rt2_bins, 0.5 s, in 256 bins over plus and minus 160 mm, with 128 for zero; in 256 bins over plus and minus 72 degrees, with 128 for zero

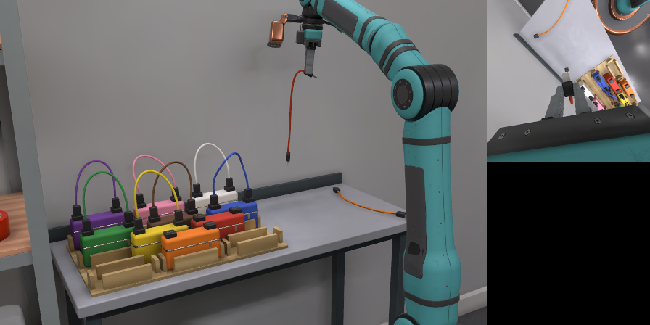R 595 -222 456, 7 6 -100, -71 71 -1, 19. Base. Camera -441 1145 645, 67 -69 -27, -72 -69 -3

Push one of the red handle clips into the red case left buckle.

0 89 219 128 129 128 156 255 128 128 128
